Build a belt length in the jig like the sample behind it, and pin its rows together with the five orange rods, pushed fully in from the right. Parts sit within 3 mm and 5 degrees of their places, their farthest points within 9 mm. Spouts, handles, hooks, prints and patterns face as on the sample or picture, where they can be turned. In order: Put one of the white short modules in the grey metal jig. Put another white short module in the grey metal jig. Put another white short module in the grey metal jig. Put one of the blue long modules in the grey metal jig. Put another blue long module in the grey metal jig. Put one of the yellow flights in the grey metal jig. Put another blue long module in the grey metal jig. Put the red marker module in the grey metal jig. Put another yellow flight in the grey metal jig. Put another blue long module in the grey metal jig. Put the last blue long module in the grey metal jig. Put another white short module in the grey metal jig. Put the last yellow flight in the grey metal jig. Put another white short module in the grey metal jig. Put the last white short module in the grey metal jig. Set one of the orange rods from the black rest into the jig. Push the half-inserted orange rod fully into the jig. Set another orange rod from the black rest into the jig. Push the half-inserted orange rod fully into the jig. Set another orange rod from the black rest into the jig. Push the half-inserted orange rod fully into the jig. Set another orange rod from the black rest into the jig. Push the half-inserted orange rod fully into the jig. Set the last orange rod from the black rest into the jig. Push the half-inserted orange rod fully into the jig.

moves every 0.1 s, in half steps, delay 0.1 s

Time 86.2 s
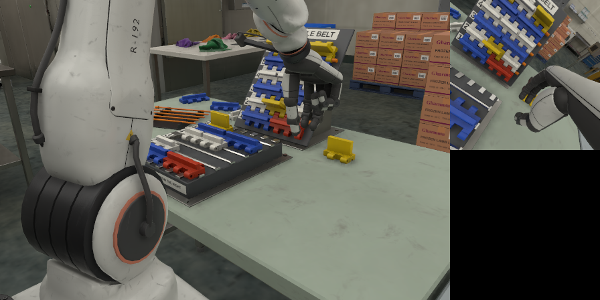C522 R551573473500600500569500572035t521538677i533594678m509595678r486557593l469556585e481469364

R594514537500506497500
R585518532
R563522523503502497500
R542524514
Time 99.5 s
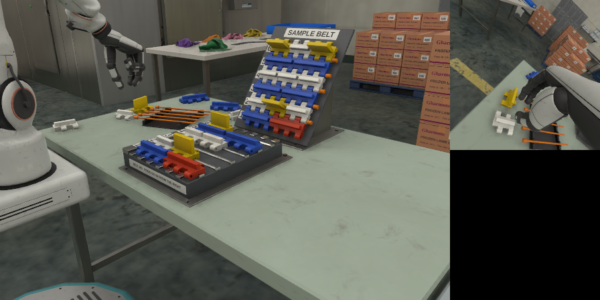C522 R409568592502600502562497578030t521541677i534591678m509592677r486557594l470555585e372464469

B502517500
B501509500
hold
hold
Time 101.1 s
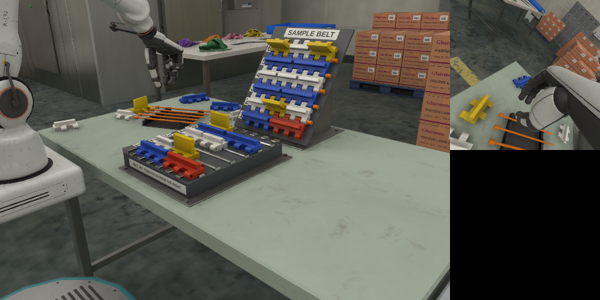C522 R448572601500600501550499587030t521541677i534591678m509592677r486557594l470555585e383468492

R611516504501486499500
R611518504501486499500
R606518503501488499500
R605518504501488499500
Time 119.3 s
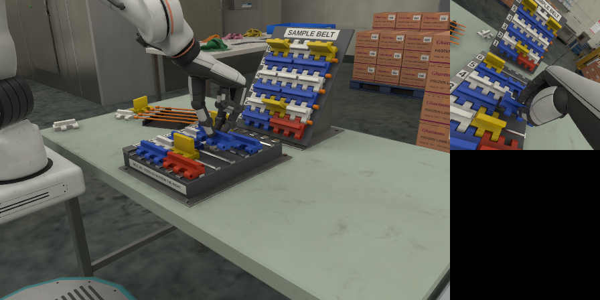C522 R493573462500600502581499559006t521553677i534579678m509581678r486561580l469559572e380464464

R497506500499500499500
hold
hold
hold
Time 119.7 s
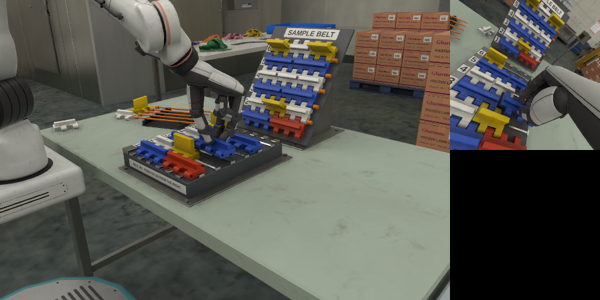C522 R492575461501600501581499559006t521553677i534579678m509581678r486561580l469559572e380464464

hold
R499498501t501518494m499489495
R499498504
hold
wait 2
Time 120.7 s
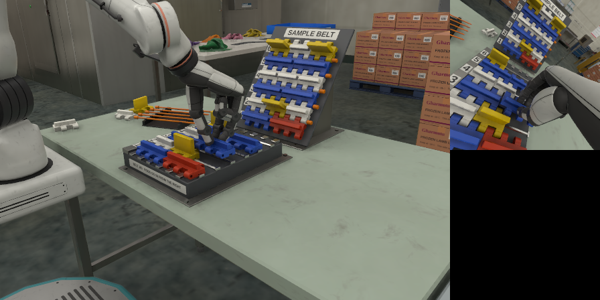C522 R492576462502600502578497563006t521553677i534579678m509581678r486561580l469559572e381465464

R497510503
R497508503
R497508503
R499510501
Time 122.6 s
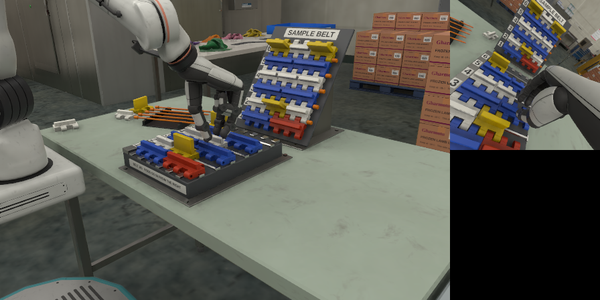C522 R492572465503600502578496563020t521545677i534586678m509588678r486561582l469559574e378464465

R501474585500524500500r500496506
R502486581500528500500r500498506l501499503
R502494572500528500500r500501505l501500503
R500498565501526499500r500500503
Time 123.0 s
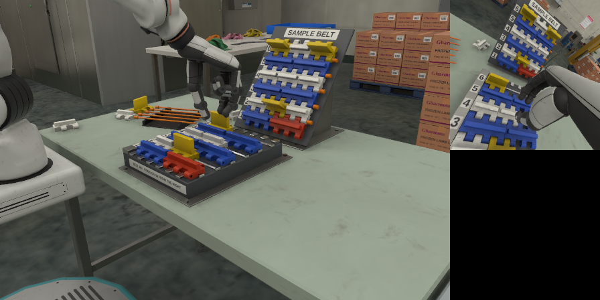C522 R492565483503600501588497548029t521541677i534591678m509592678r486557590l469556582e369463468

R500500559503524500500r500500502
R501498558503524500500
R502498557500522500500
R501500555500520500500
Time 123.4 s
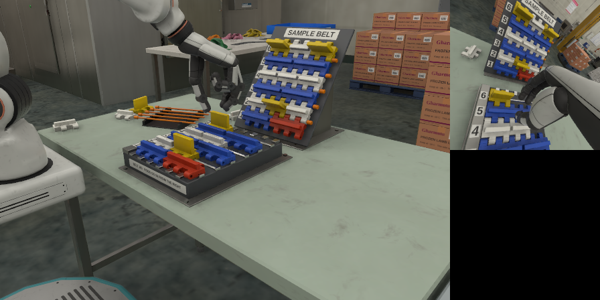C522 R493565498502600501596497528029t521541677i534591678m509592678r486557594l470556584e366463468

R501500555500520500500
R502500557501522499500
R501498558501524499500
R501500561500524500500
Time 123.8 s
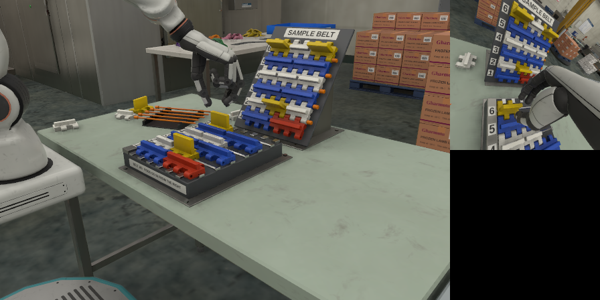C522 R493565509503600501599497515029t521541677i534591678m509592678r486557594l470556584e368463469

R503500571500528500500
R505500583500534500500
R507500590500536500500
R510500593500536500500
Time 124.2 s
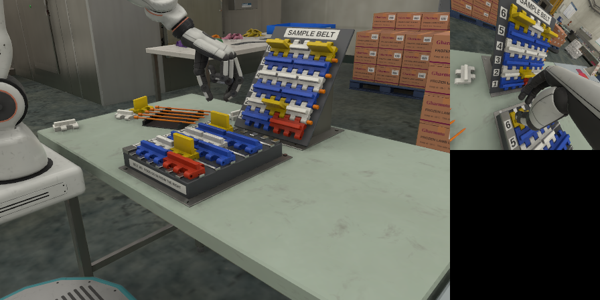C522 R494565527503600500599498489029t521541677i534591678m509592678r486557594l470556584e379465476

R511500592501536501500
R512500593501536501500
R515502593500536500500
R518502590500536500500
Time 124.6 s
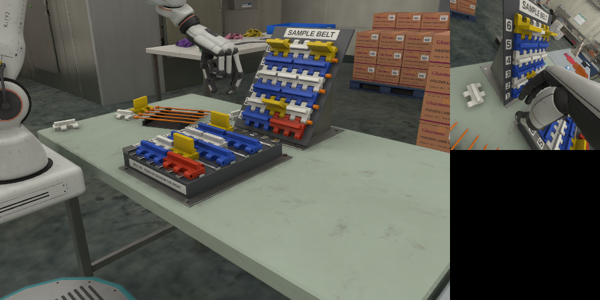C522 R497565548502600500592498461029t521541677i534591678m509592678r486557594l470556584e392471492

R522502588501534501500
R526502584501534501500
R527510577501532501500
R527522568501530501500
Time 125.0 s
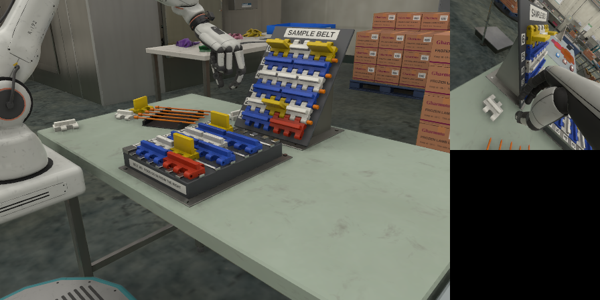C522 R502566568502600499578498438029t521541677i534591678m509592678r486557594l470556584e405485512

R528538555501526501500
R527560538501522501500
R526578519500518500500
R521568501
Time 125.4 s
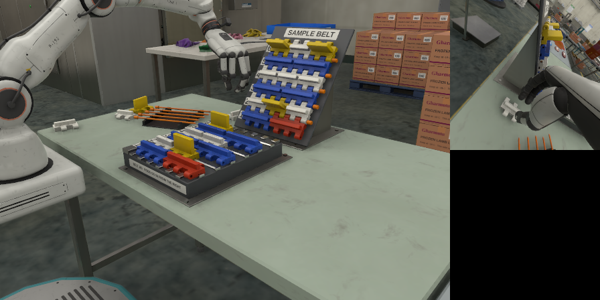C522 R507574579501600499566499425029t521541677i534591678m509592678r486557594l470556584e413500523

R512550492501502501500
R504522493
R501506496
hold
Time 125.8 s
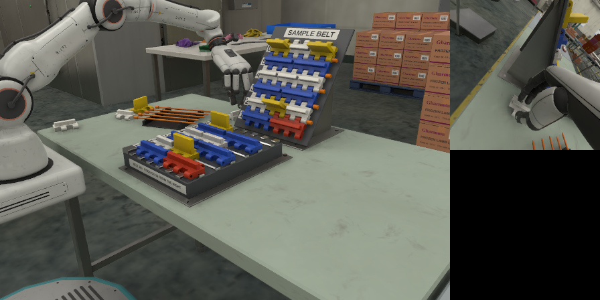C522 R510586579500600499562499422029t521541677i534591678m509592678r486557594l470556584e417507525

hold
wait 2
R498496496
R500496494
hold
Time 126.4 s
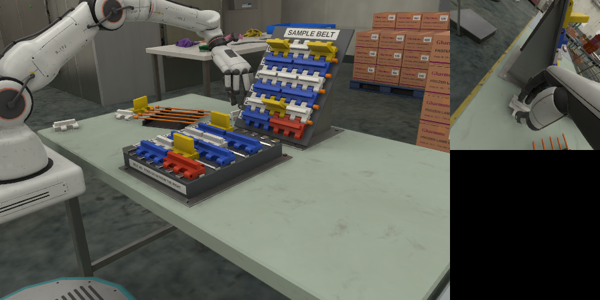C522 R510586578500600499562499422029t521541677i534591678m509592678r486557594l470556584e417506525

hold
R500500497t500502500i500499500m500499500
R503508494501500499500t500507500i500495500m500495500
R505516491
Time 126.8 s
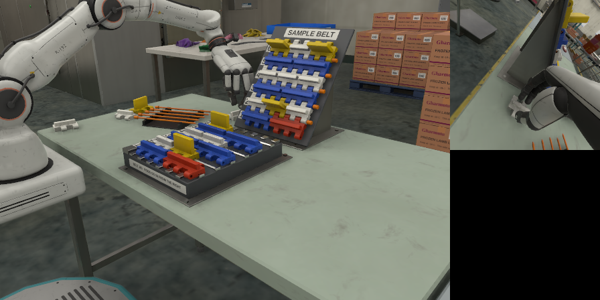C522 R510586578500600499562499422027t521542677i534591678m509591678r486557594l470556584e417506525

R505518491t500506500i500494500m500495500
R504518493t500506500i500494500m500495500
R503512494t500506500i500494500m500495500
R501508496t500506500i500494500m500495500
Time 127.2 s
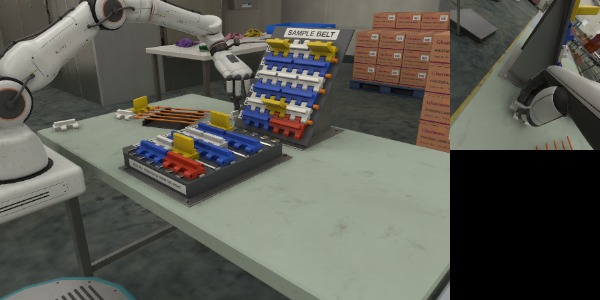C522 R512590577501600500563499422012t521551677i534583678m509584678r486557594l470556584e417506525

Rt500501500i499500500m500494500
Rt500506498i499497499m500498499
Rt501513495i499494497m500496497r500501497l500500498
Rt502520493i499491497m499493496r500500496l501500496
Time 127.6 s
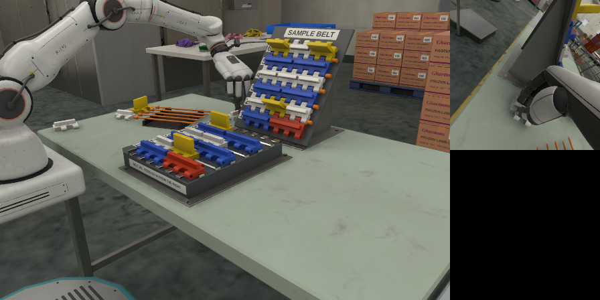C522 R512591576501600500562499422008t521552677i534581678m509581678r486557594l470556584e418506524

Rt502520493i498491497m499492496r500500496
Rr500500496l501501496
Ri498491497r500500496l501501497
Rr500501496l501501497
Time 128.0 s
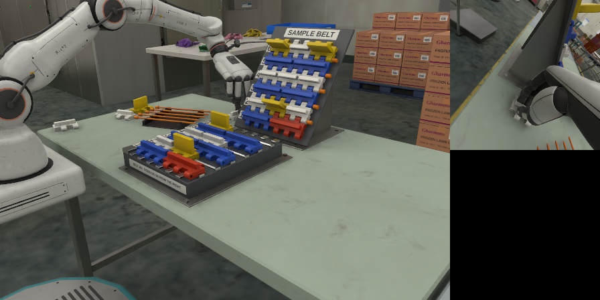C522 R512591576501600500562499422006t521554677i534581678m508582678r486557587l470557579e418506525

R500498497r500501496l500501497
R500492497
R499480499r499501496l500501497
R492454503
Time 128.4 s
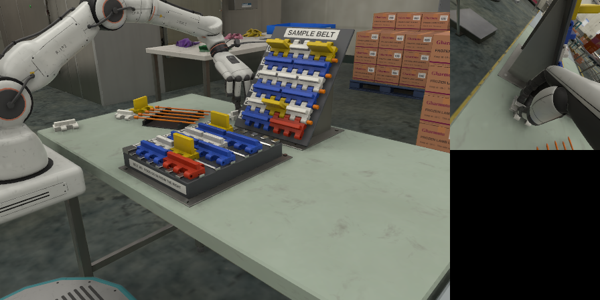C522 R512590576501600500563499422006t521554677i534581678m508582678r486558584l470558576e418506524

R483432504500496500500r499501497l500501497
R473422494500484500500
R462426479500474500500r500502498
R459440462500468500500
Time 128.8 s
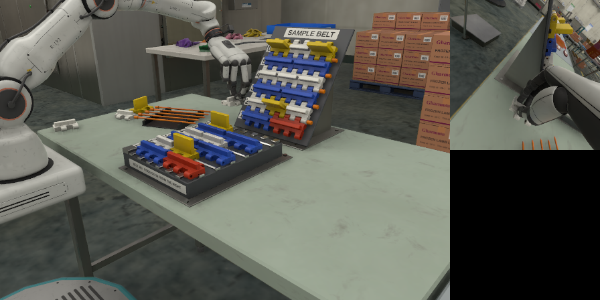C522 R507576576501600500569499427006t521554677i534581678m508582678r486559580l469559573e413499521

R458458451499464499500
R458474442500462500500
R462484438500464500500
R472486430500464500500
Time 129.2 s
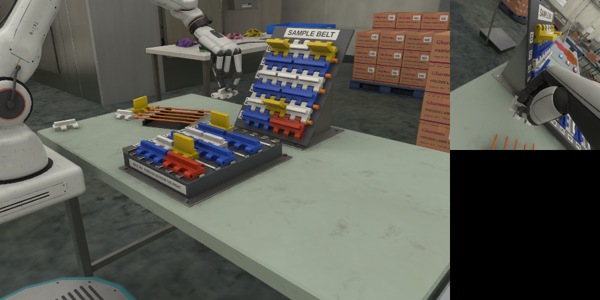C522 R498568564502600500588498452006t521554677i534581678m508582678r486560580l469559572e397476502

R479488429500464500500
R487486426500464500500
R494486427500464500500
R503484426500462500500
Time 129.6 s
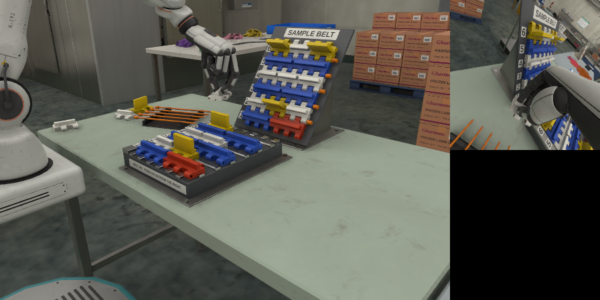C522 R495565548502600500598498479006t521554677i534581678m508582678r486560580l469559572e386467486

R507484425501462499500
R511484426501464499500
R514486429500464500500
R516486436500468500500
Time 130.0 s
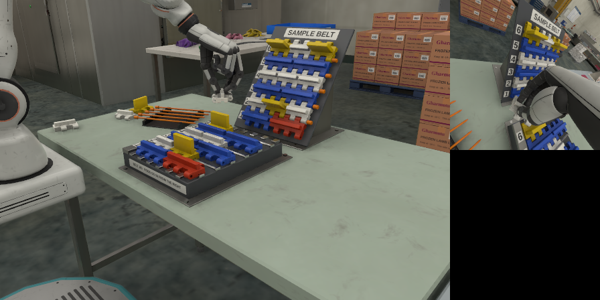C522 R497563534502600501600497504006t521554677i534581678m508582678r486560580l469559572e380465477

R516488441499472499500
R516488447500472497500
R515490448501474499500
R513492450500474500500
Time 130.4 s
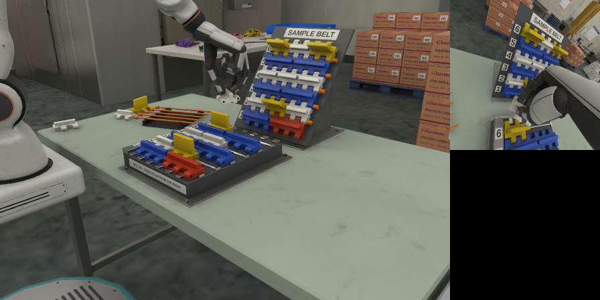C522 R500560522503600502596496527006t521554677i534581678m508582678r486560580l469559572e376464472

R513492450500474500500
R515494448500474500500
R516498447500472500500
R515508446500470500500
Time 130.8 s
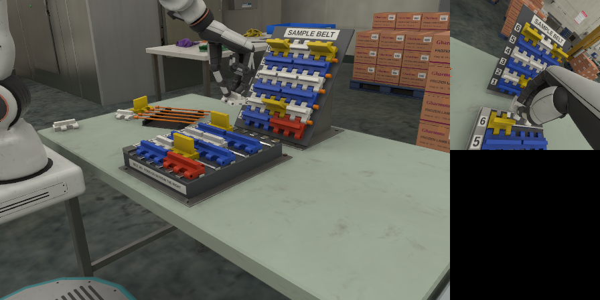C522 R504559509503600502588497548006t521554677i534581678m508582678r486560580l469559572e379464470

R515516443501466499500
R512538451501470499500
R506562464499474499500
R498568482499484499500
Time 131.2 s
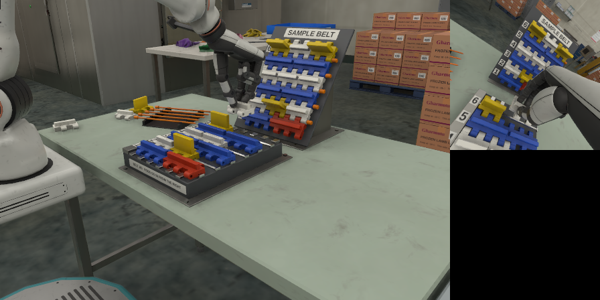C522 R507565499503600503576496565006t521554677i534581678m508582678r486560580l469559572e385465469

R494552497500494500500
R494528503
hold
R497500500
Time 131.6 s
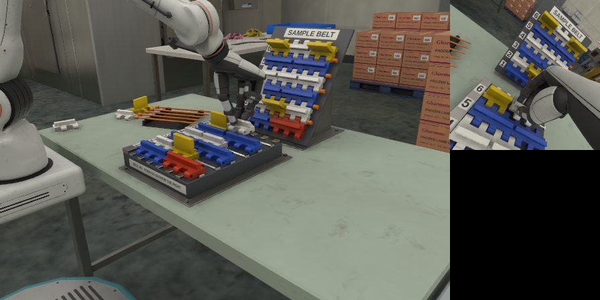C522 R506575498503600503573496569006t521554677i534581678m508582678r486560580l469559572e391467468

hold
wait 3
R497498503
hold
hold
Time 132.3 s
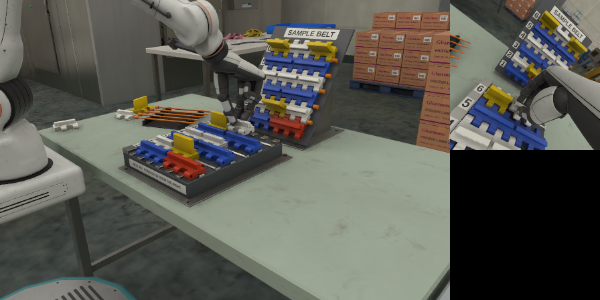C522 R506575499503600503573496568006t521554677i534581678m508582678r486560580l469559572e391467469

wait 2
R497500500
R496504502500502500500t502518494i498490496r499501499
R496506502
R497508500
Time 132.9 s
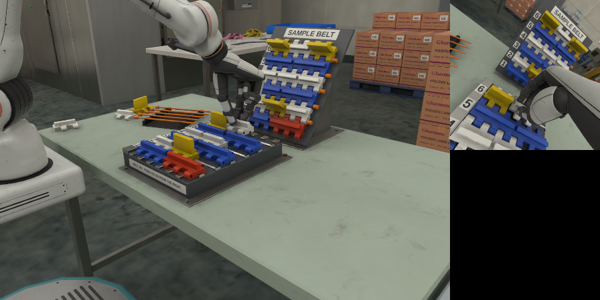C522 R506576499503600503573496568006t521554677i534581678m508582678r486560580l469559572e391467469

R497508500
R496508502
R496508502
R497508500
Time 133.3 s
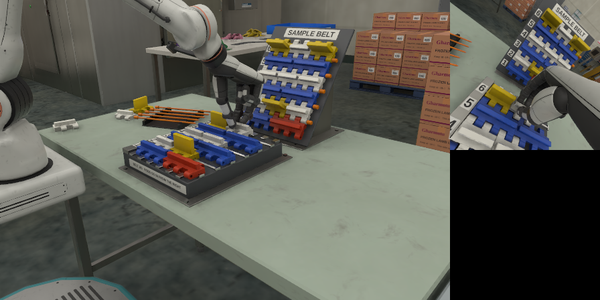C522 R505578499503600503573496568006t521554677i534580678m508582678r485561579l469559572e392467469

R499508499
R499508499
hold
hold
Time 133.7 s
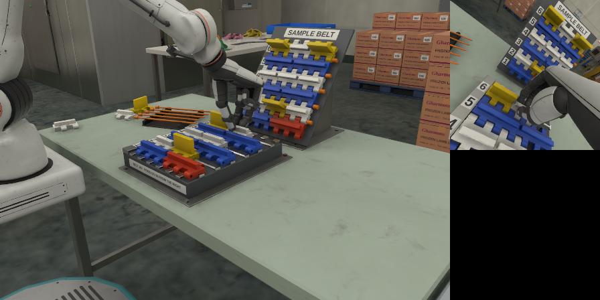C522 R505580499503600503573496568006t521554677i534580678m508582678r485561579l469559572e392467469

Rt501512496i499494498m500494498
R497498500t500503499i500498499m500499499
R497496500t500499500i500501500m500501500l500500501
R497494500t500499500i500501500m500501500l500500501
R500486500t500498500i500502500m500502500l501500500
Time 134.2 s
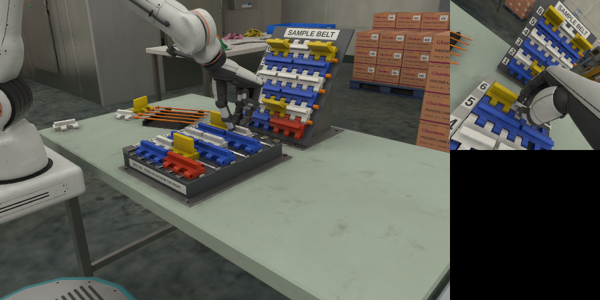C522 R505580499503600503573496568009t521552677i534582678m509583678r485561579l469559572e392467469

R500474500t500498500i500502500m500502500l501500500
R496454504t500492500i500507500m500507500r500499502l501499502
R491438513500498500500t500487500i500511500m500511500r501495505l501496504
R480430536500490500500m500509500r501497508l501497507
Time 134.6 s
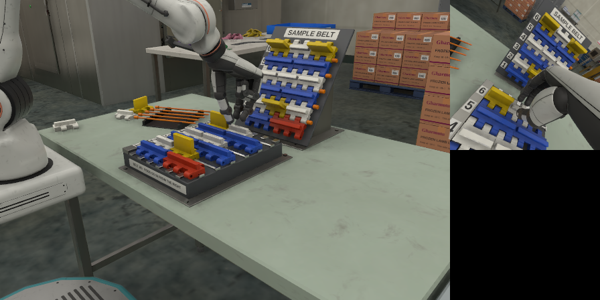C522 R504571501503600503573496568024t521544677i534589678m509590678r486559582l469558574e387466469

R471436558499480501500m500504500r500499505l501499504
R466460572499470501500r500500504l501500503
R464482578500464500500t501500500r500500503l501500502
R461500578501464501500l500500502
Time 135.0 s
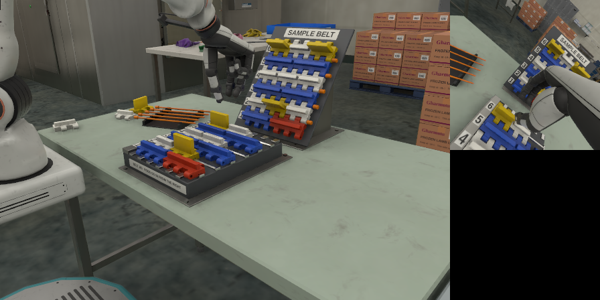C522 R497561515503600502557497582035t521538677i534594678m509594678r486557588l470556580e384465471

R459506577501464501500r500500503l500500502
R458510573501464501500r500500503l500500502
R452510573501462501500r500500503l501500502
R451510571501462501500r500500503l501500503
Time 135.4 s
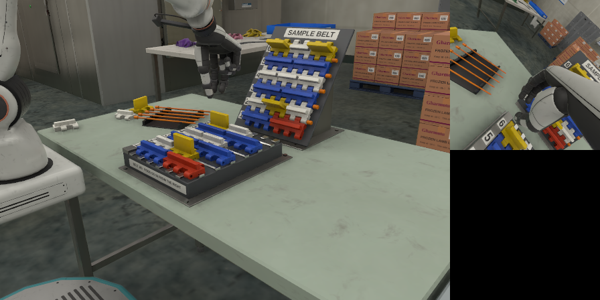C522 R488563532502600502532497595035t521538677i534594678m509594678r486557592l469556582e386466473

R451510569501464501500
R446510567501464501500
R443510565501464501500
R442510563501464501500
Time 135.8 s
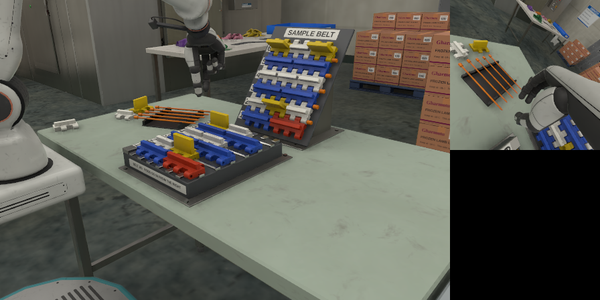C522 R477565547501600502505498600035t521538677i534594678m509594678r486557594l470556585e389467477

R440510562501462501500
R440508559501464501500
R439508561501464501500
R437510559501464501500
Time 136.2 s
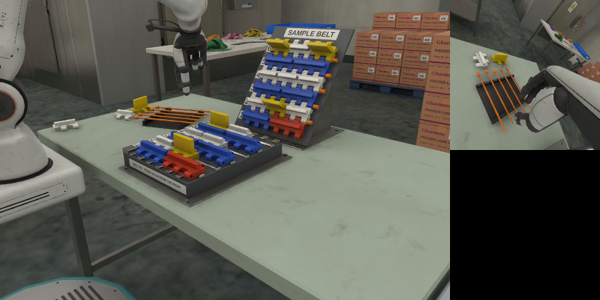C522 R465567559501600502481498598035t521538677i534594678m509594678r486557594l470556585e390467480

R436510561500462503500
R437508559499462501500
R440510559500464500500
R437510559501464501500
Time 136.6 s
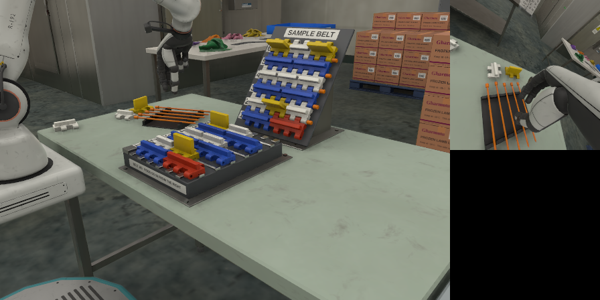C522 R450570574501600501450500587035t521538677i534594678m509594678r486557594l470556585e393470489

R439508558501464501500
R437508559501464501500
R439508561500464503500
R437512559500464503500
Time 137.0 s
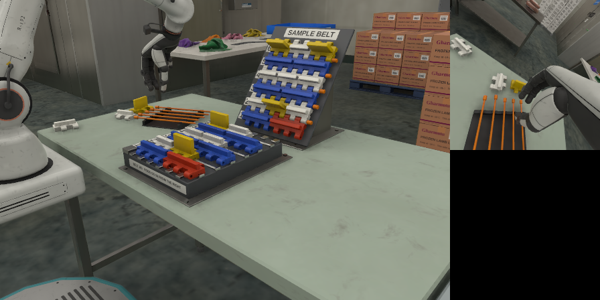C522 R436572588500600500428500570035t521538677i534594678m509594678r486557594l470556585e396474498

R436514561501466501500
R435516562501472501500
R437520559501482501500
R454526544501492501500
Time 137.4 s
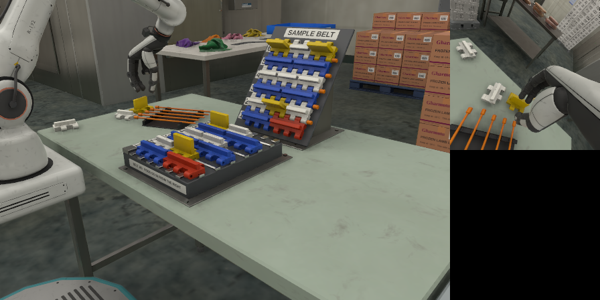C522 R422576602500600500415500553035t521538677i534594678m509594678r486557594l470556585e396479509

R470526527501498501500
R488516510
hold
hold
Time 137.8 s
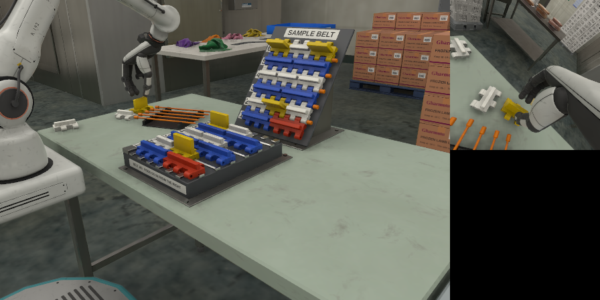C522 R418580606499600500414500552035t521538677i534594678m509594678r486557594l470556585e396481512

hold
hold
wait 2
R501496496
hold
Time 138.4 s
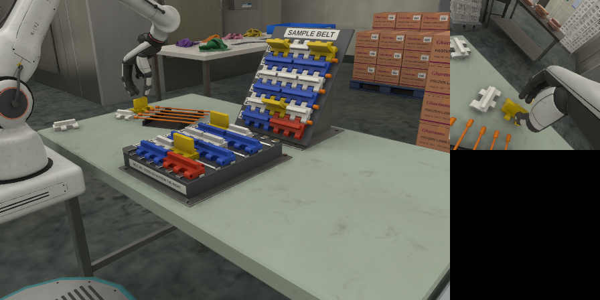C522 R418580606499600500414499552035t521538677i534594678m509594678r486557594l470556585e396481512

R503498497
hold
hold
R497510497t500505500i499495500m500495500
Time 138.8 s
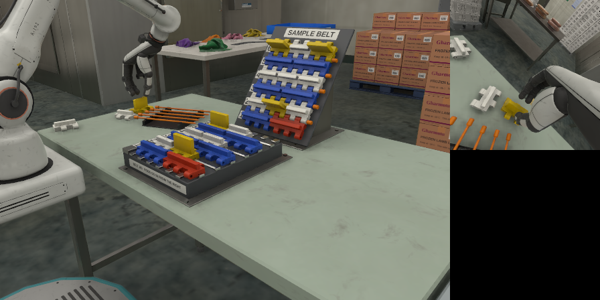C522 R418580606499600500414499552035t521538677i534594678m509594678r486557594l470556585e396481512

R496524499501498499500
R496534499t500505500i500495500m500495500
R499534499500500500500t500504500i500495500m500495500
R500532497t500504500i500495500m500495500
